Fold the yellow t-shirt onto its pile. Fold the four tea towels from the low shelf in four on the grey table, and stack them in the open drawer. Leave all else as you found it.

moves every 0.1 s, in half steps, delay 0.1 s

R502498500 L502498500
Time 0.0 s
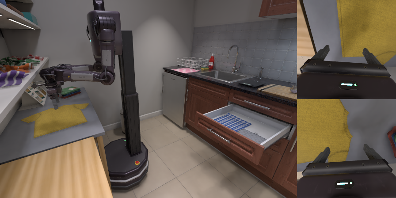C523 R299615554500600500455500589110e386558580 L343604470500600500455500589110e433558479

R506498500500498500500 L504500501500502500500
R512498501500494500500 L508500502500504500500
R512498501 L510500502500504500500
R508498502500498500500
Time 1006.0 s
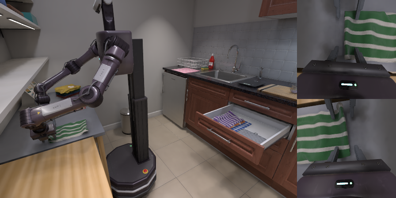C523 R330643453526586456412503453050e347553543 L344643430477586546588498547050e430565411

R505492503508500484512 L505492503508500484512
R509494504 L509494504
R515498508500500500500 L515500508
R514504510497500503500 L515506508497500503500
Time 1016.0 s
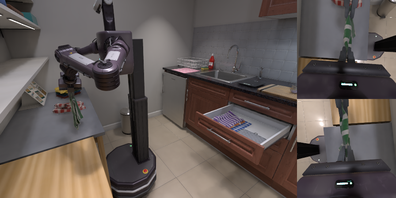C523 R368582477510587453412486455006e339531579 L380583453468587537588514545004e460534384

hold
hold
hold
hold
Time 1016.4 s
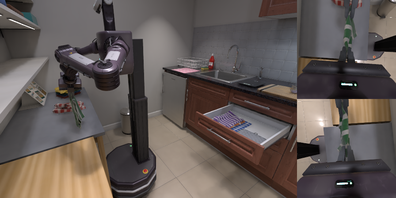C523 R368582477510587453412486455006e339531579 L380583453468587537588514545004e460534384

hold
hold
hold
hold
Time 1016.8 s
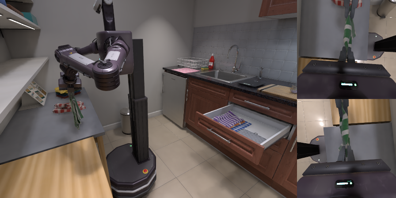C523 R368582477510587453412486455006e339531579 L380583453468587537588514545004e460534384

hold
hold
B498501505
B493503515
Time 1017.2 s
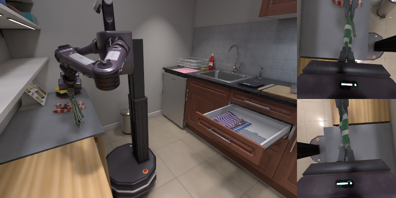C523 R368582477511587453412486455006e339531579 L380583453468587536588514545004e460534384

B487506528
B482509539
L509496498 B477512550
B473513558
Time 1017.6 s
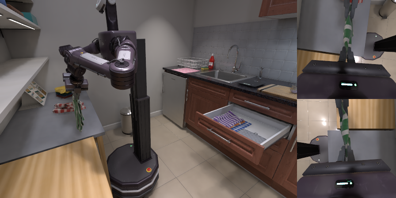C523 R378582470515587454416486447006e340530571 L393583447464587533583514554004e476534385

B470514565
B467515570
B466515574
B466515574
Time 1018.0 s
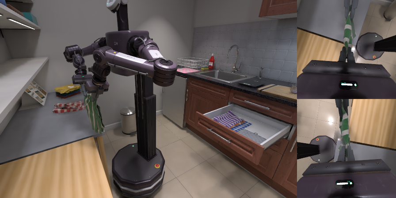C523 R405582456524587458429486431006e346530549 L424583437458587525570514570004e515534394

B467515572
B468515569
B470513564
B474512556
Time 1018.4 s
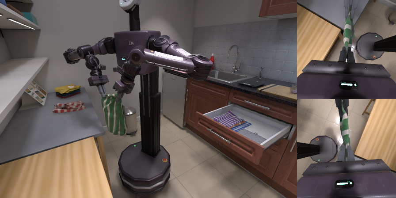C523 R435582449533587464446486417006e357531526 L458582435453587515553514584004e557534413

B479510546
B484508536
B489505525
B495503512
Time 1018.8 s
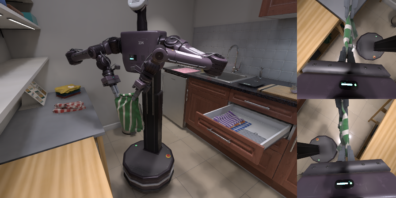C523 R454582449537587469458486410006e367531513 L478582437452587509542514590004e581534430

B500501505
B502502507
B503504514
B505506522
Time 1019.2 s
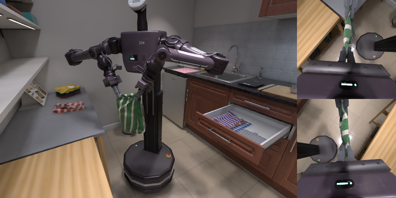C523 R456583447539587470460486409006e369531509 L480583436452587507539514591004e586534434

B506507529
B507509536
B509512542
B510513548
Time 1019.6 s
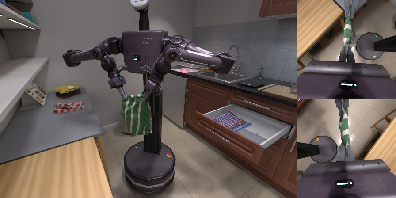C523 R467582440541587474469486406006e373531495 L492582432451587503530514594004e596534438

B511514553
B512516559
B513517564
B514518569
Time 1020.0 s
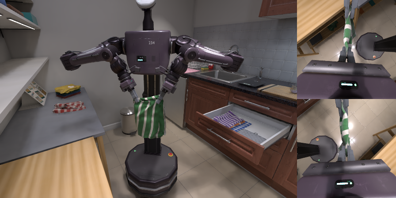C523 R487582429545587481486486402006e385531468 L513582425452587494513514598004e613534449

B515519572
B515521575
B515521577
B516522579
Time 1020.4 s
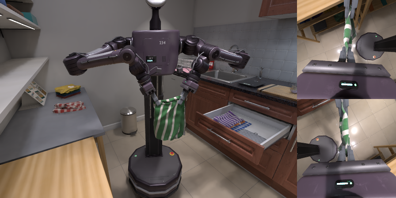C523 R515582420548587492509486401006e406531436 L542583422454587483491514599004e633534468

B516522581
B516522582
B516522582
B516522581
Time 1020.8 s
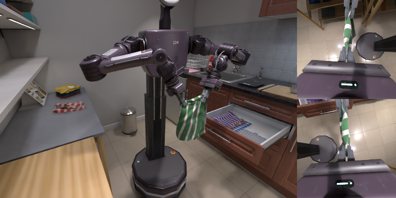C523 R549582418548587504533486407006e439531406 L574583427460587472466514593004e651534494

B516522579
B516521577
B515520575
B514519572
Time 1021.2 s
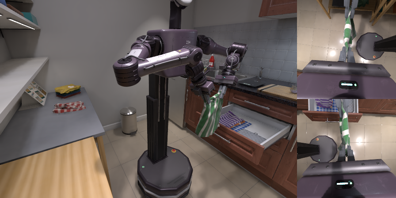C523 R581582424546587516555486418006e478530386 L603583439468587463445514582004e661534523

B514518568
B513517564
B512516559
B511514554
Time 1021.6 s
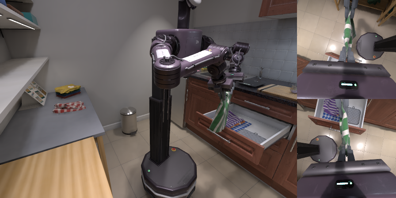C523 R606582436542587525571486431006e514530376 L624583455476587457429514569004e664534550

B510513548
B509511542
B508509536
B506507529
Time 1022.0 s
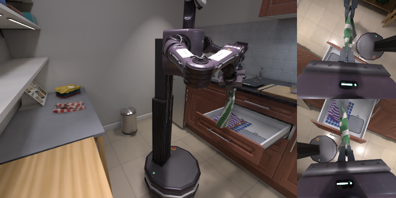C523 R621582447537587531580486442006e541530374 L637583468482587454420514558004e662534569

B505506522
B503504515
B502502508
B501500504
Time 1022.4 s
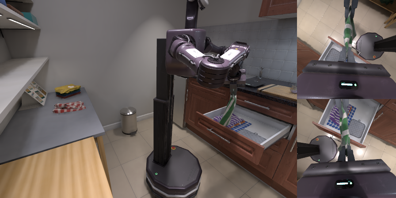C523 R628582452535587533584486447006e553530375 L642583474485587453416514553004e660534578

B502499508
B505498517
B509496527
B511495535
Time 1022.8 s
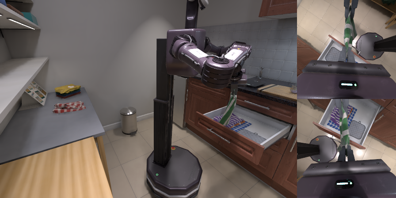C523 R630582453535587534585486450006e558531374 L643582476487587453414514549004e659534580

B514494543
B516493550
B518493557
B520492564
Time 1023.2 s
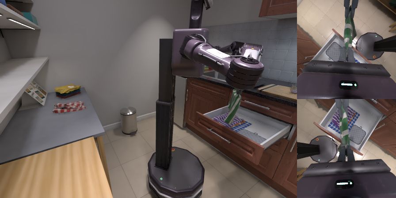C523 R641582458529587539592486463006e579531370 L651583483494587452408514537004e652534587

B522491569
B523491572
B524491575
B524491578
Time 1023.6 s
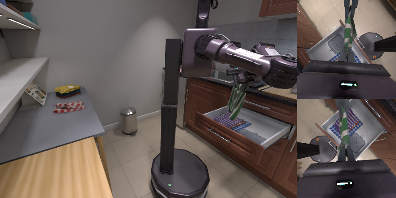C523 R655582470520587544598486483006e612531370 L659582496505587451402514516004e638534598

B524491579
B525491579
B525490578
B524490576
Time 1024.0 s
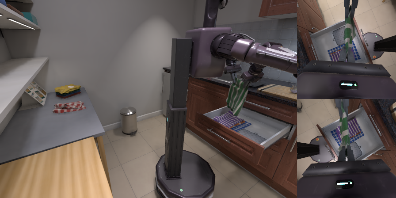C523 R667582487508587548599486508006e650531380 L665582514516587454401514492004e620534607

B523491572
B521492568
B520492563
B518493557
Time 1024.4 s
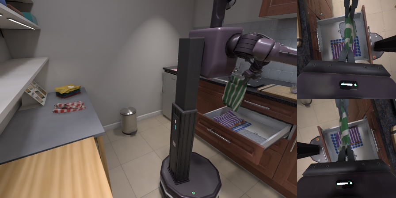C523 R675582504498587549595486529006e683531396 L667583529526587459406514470004e601534611

B516493551
B513494543
B511495535
B508497527
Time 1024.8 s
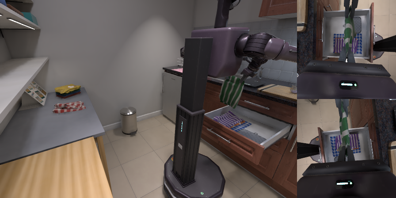C523 R678582516490587548589486543006e703531412 L666583540532587463411514456004e588534611

B505498518
B503499509
hold
hold
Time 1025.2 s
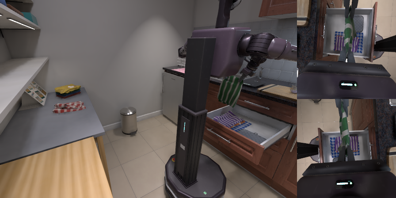C523 R678582520488587547587486547005e710530419 L665582544534587465413514452004e583534610

hold
hold
hold
hold
hold
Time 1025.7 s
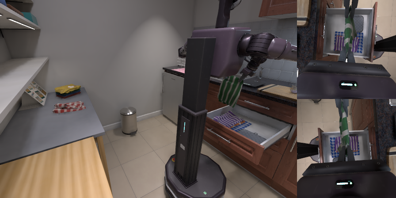C523 R678582520488587547587486547006e710531419 L665582544534587465413514452004e583534610

hold
hold
hold
hold
hold
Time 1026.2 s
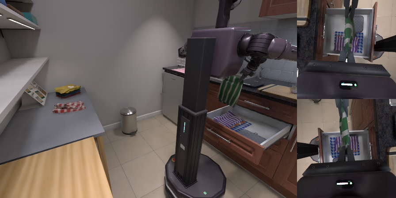C523 R678582520488587547587486547005e710531419 L665582544534587465413514452004e583534610

hold
hold
hold
hold
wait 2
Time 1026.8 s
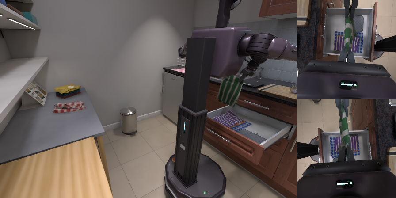C523 R678582520488587547587486547005e710531419 L665582544534587465413514452004e583534610

hold
hold
hold
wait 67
R495502495 L495502495
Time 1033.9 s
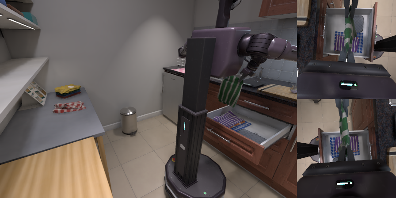C523 R678582520488587547587486547006e710531419 L665582544534587465413514452004e583534610

R494506492500500502500 L494506492500500502500
R490510489497500503500 L490508491499500504500
R489512487497500505500 L488512489499500506500
R485516486497500505500 L487516486499500506500
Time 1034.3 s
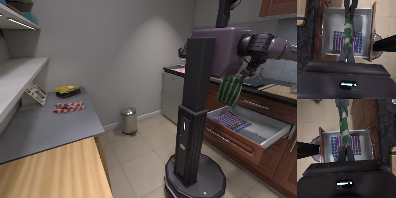C523 R677584519487588546587488547005e709531418 L664584542532588464413512452004e583534610

R484518483497500505500 L484518483498500508500
R482520481494500507500 L480522482496500509500
R480524481494500509500 L480524482496502509500
R478528480494500509500 L478528482498502510500
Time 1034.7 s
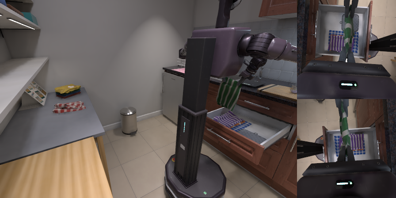C523 R673589515482589543588495547005e708533416 L660589539526589461412505452004e585536609

R476530480494500509500 L476530481498500510500
R476532481494500509500 L474530481496500509500
R473532483494500509500 L473532483496500509500
R471532484496500507500 L473532485498500510500
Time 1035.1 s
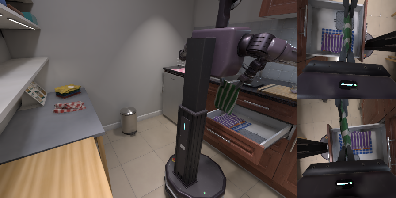C523 R668596511476589539588503547005e707536415 L655596535519589459412497453004e585539608

R471532484497500505500 L471532484498500508500
R471532484497500505500 L471532484499500506500
R471532484497500505500 L470532486499500506500
R473534485497500505500 L472534487499500506500
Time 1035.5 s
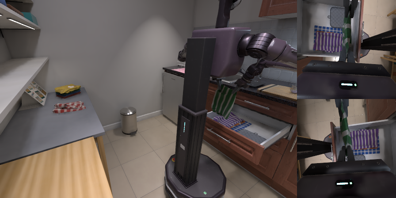C523 R662603508472589536588508547005e705540413 L649604532514589457412492453004e583542607

R478534488495500505500 L478534488499500506500
R485536492 L484534492499500506500
R491538494497500503500 L491536496499500504500
R495540497 L496540499
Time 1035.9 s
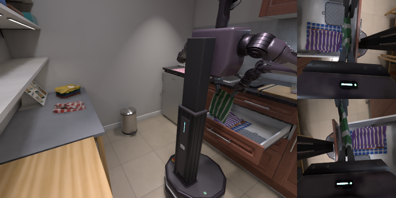C523 R658612506470589533588513546005e703544413 L645612530510589456412487454004e581545606

R499542498 L500542500
R502540499500500498500 L501542502
R504536501e498506501 L502536500500500498500
R502522500500500498500 L500520500
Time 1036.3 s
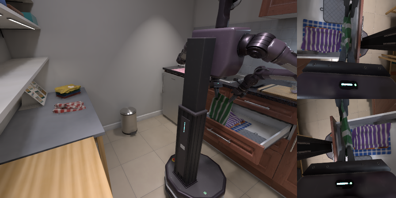C523 R658621506469589533588513546005e701547413 L646621530510589456412487454004e580548604

hold
hold
hold
hold
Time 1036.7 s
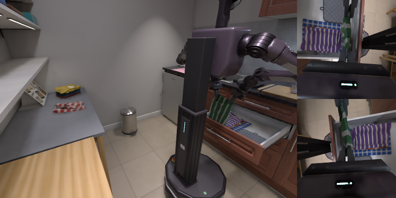C523 R658623506470589534588512546005e701548413 L646623530511589456412488454004e580548604

hold
R500498500
hold
hold
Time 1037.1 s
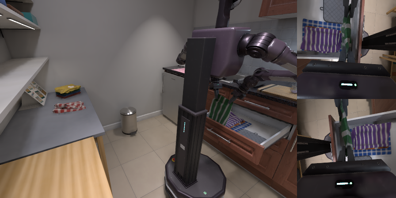C523 R659623507470589533588512546005e701547413 L646623530511589456412488454004e580548604

hold
R500500498 L500502500502500500500
R508510502500498498500 L509510504502500499500
R516522508501498494500 L518520509503500497500
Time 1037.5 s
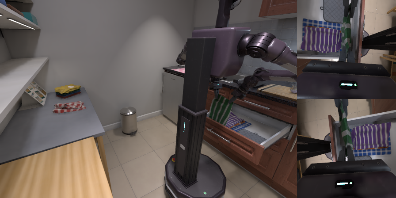C523 R659623507470589534588512546005e701547413 L646623530511589457412488454004e580549604

R528524513501500494500 L528524513505500495500
R535522517501500494500 L533522517505500495500
R537520518501500494500 L536520520503500495500
R537520518501500494500 L536520520503500495500
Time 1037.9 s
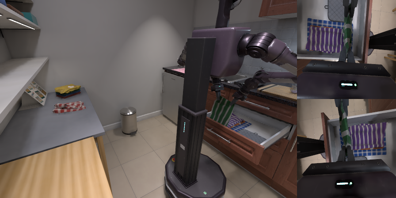C523 R666629510474590534588508547005e701549415 L653629534514590459412492454004e583551603

R535520517501500494500 L535520517505500495500
R533520517501500494500 L531520516
R533520517501500494500 L531518516503500497500
R531518516501500494500 L531518516503500495500
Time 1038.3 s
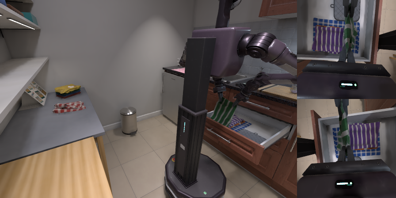C523 R674633514478591535588504547005e701550418 L661633538516591461411496454004e586553601

R531518514501500494500 L531520516505498495500
R531520514501500494500 L531520516
R531522516501500496500 L531520516503500497500
R531522514501500496500 L531522516503500495500
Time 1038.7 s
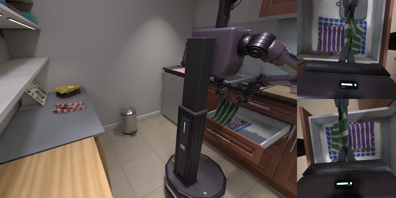C523 R681638518481591536588500547005e701551421 L668638542519591464412500453004e590555600

R530524514501500494500 L530522514503500497500
R528524513 L528522513503500497500e524504494
R526522513501500496500 L526522513503500497500
R524522512501500496500 L521522514
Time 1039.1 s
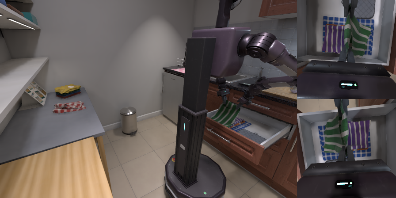C523 R688644522483591537588497547005e701553425 L675644545521592466411503454004e595557598

R520520509499500496500e505502522 L520520509502500499500
R518518509e503500519 L518518509505498497500
R517516506500500498500e500502516 L515516508
R513514505500500498500 L511514507
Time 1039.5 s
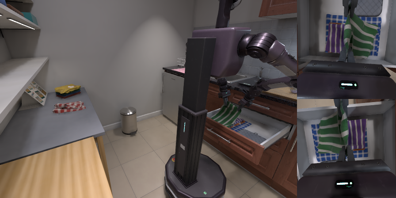C523 R693648525486592537588495547005e702554430 L680648548523592468412505453004e598559596

R511512505501500496500 L511512505500500498500
R509510504 L509510504
R506508501 L505508503502500499500
R504504501 L503504503
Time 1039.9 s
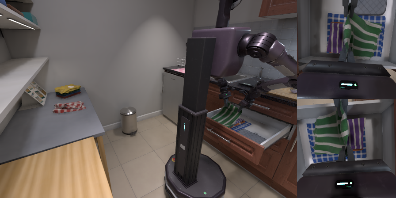C523 R695651526487592538588493547005e701555432 L682651549523592468412506453004e600560595

L502500500
hold
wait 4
L498498501
hold
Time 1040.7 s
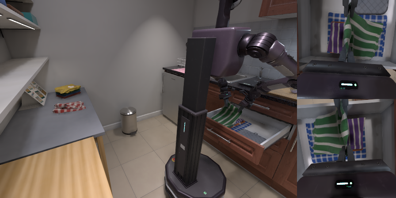C523 R696652526487592538588493547005e701555432 L683652550524592469412507454004e601560595

hold
hold
R502504500500500498500 L502504500
R508510502 L507508504
R512516503499500498500 L511514505502500499500
